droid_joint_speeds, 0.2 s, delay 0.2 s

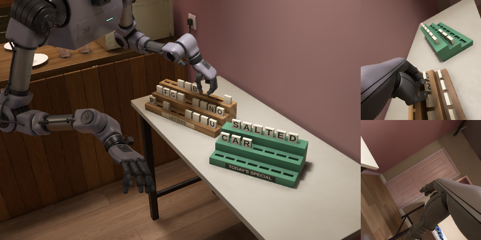R joints -22 16 126 145 50 -150, 422 -327 213, 38 -48 -79, 86 -13 49, 96, tips 15 -12 123, 26 105 124, 5 106 125, -16 106 122, -40 102 103. L joints -32 27 129 6 -69 26, 299 367 176, -13 5 -99, -98 -15 12, 16, tips 14 -31 125, 22 -63 126, 5 -62 125, -11 -40 66, -27 -38 59. Torso joints 645. Base. Camera 975 -1012 965, -43 74 -52, 87 48 -4

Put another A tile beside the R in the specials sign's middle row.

[0.00, -0.01, 0.00, 0.00, -0.01, -0.01, 0.00, 0.000, 0.000, 0.000, 0.000, 0.000, 0.000, 0.000, 0.000, 0.000, 0.000, 0.000, 0.000, 0.000, 0.000, 0.000, -0.39, 0.11, -0.03, -0.58, -0.64, 1.45, 0.82, 0.000, 0.000, 0.000, 0.000, 0.000, 0.000, 0.000, 0.000, 0.000, 0.000, 0.000, 0.000, 0.000, 0.000, 0.000, 0.000, 0.000, 0.000, 0.00]
